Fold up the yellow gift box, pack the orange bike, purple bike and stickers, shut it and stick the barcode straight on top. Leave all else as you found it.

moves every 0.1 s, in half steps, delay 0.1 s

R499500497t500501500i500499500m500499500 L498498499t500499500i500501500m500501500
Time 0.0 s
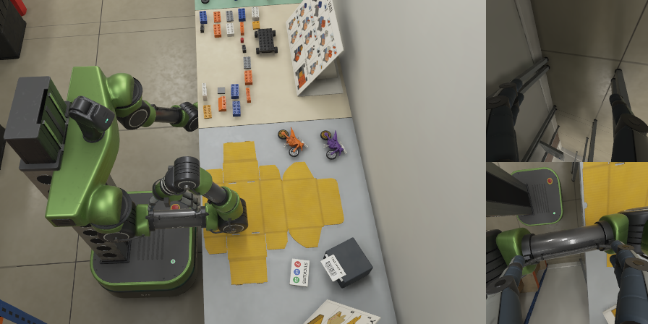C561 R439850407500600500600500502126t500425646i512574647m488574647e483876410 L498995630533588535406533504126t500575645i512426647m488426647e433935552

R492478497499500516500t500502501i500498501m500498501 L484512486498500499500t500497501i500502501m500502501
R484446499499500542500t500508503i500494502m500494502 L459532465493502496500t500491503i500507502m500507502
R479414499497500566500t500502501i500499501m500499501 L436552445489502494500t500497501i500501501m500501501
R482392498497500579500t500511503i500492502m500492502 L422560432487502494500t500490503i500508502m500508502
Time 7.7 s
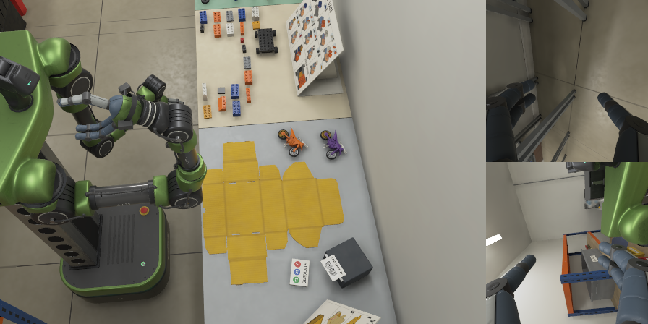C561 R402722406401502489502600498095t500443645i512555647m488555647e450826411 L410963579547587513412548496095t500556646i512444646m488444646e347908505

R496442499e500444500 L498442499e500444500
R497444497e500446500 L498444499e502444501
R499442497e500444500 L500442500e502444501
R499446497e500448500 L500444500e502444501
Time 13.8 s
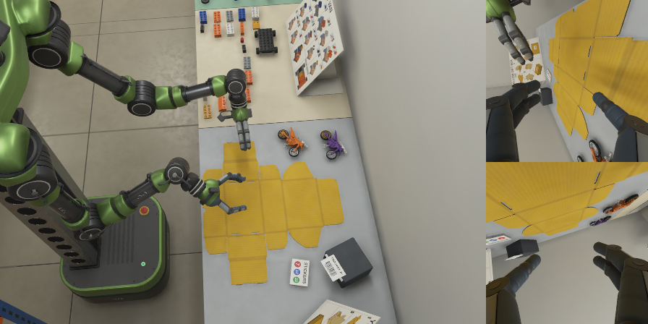C561 R489874423584552512496485599079t500451645i512548647m488548647e364864401 L498878476509547412497588547079t500548645i512452646m488452646e408844512

R429578441461514535500
R455544464476510521500 L501500498
hold
hold
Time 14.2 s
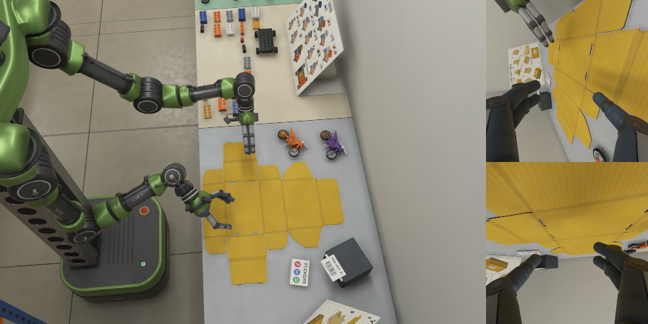C561 R480884415576565497503502600080t500451646i512548647m488548647e361865399 L499879475506547412497588547079t500548645i512452646m488452646e410842512

hold
R498500499
hold
hold
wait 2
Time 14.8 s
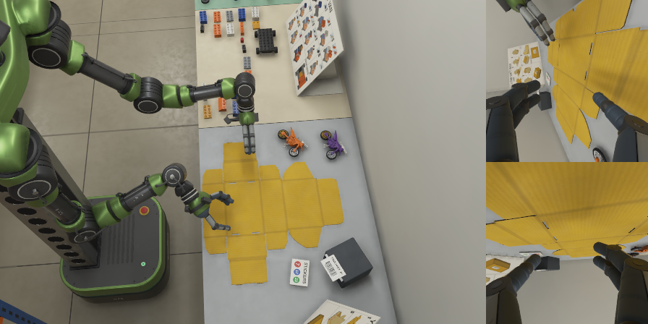C561 R479885415575566495504503600080t500451646i512548647m488548647e361865400 L499879475506547412497588547079t500548645i512452646m488452646e410842511

R499498502
hold
hold
R500498500
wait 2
R501514503
R506530506
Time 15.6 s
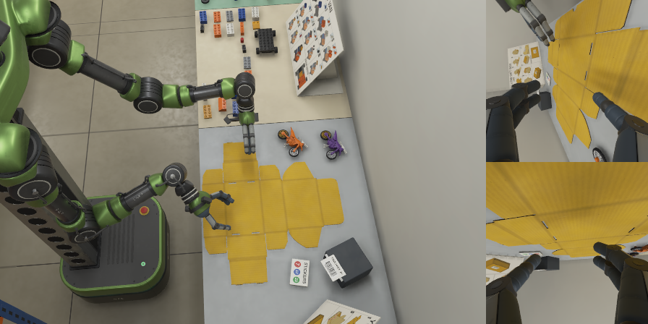C561 R480885415575566496504503600080t500451646i512548647m488548647e361865400 L500879475506547412497588547079t500548645i512452646m488452646e410842511

R508542509
R509546509
R509548509
R509546509
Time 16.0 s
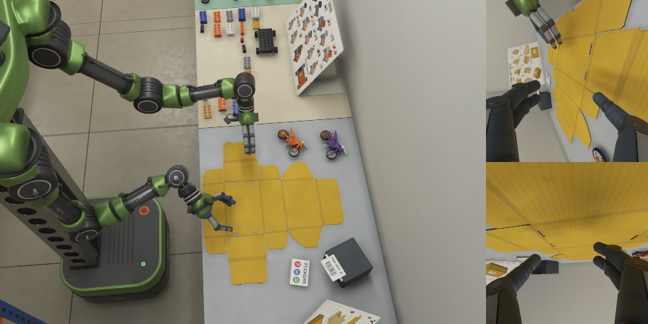C561 R481892417575566495504503600080t500451646i512548647m488548647e362865400 L500879475506547412497588547079t500548645i512452646m488452646e410842511

R506542506
R503534503
R494522500
R484510499
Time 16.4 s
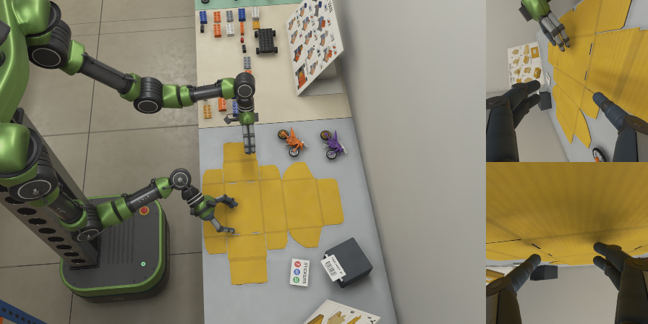C561 R483898417575566495504503600080t500451646i512548647m488548647e363864401 L500879475506547412497588547079t500548645i512452646m488452646e410842511

R475504498
R467502497
R457502496
R448502497
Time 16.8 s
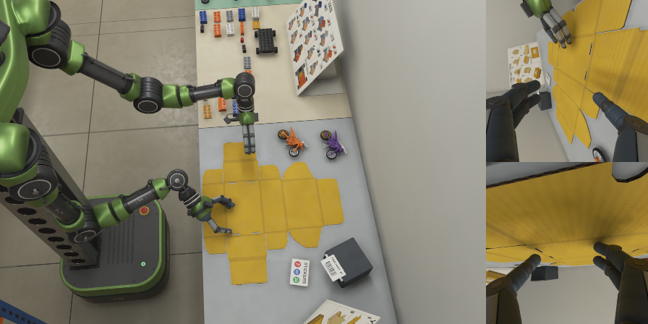C561 R478899417575566496504502600080t500451646i512548647m488548647e359865399 L499879475506547412497588547079t500548645i512452646m488452646e410842511

R438502496
R430502496 L498500499t500499500
R423502496 L496506501t500495500i500504500m500504500
R420502494 L495516503t500496500
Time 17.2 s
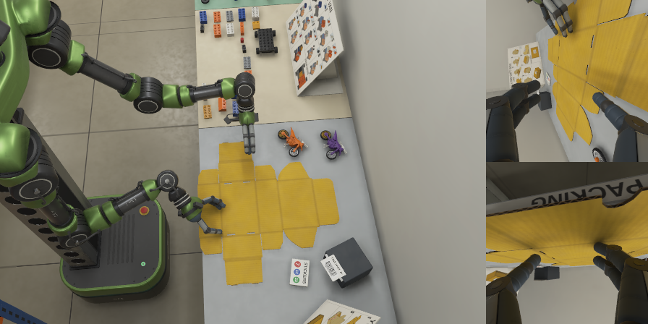C561 R470899417575566496504502600080t500451646i512548647m488548647e354865396 L500880475506547412497588547078t500548645i512452646m488452646e410842512

R420502494 L492524504t500494500i500505500m500505500
R422502493i500499500 L492528504t500486499i500511500m500511500
R428504495 L492528504t500498500i500502500m500502500
R434504495 L494528504t500490499i500508499m500508499
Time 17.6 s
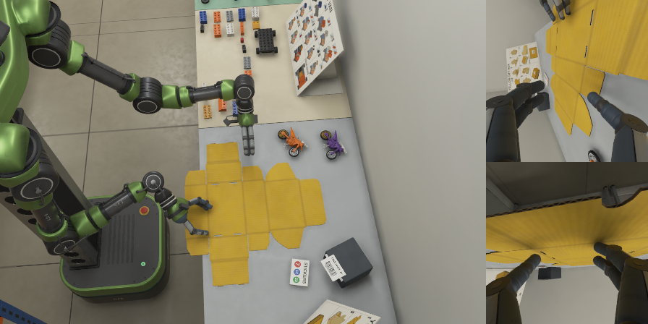C561 R457899416575566496504502600080t500451646i512548647m488548647e343863389 L499884476506547412497588547059t500537645i512461647m488461647e409843512

R442506496 L494526506t500501501i500502500m500502500
R451508496 L494528506t500498500i500504500m500504500
R461508496 L492528506t500498500
R468508496 L492526504t500494499i500504500m500504500
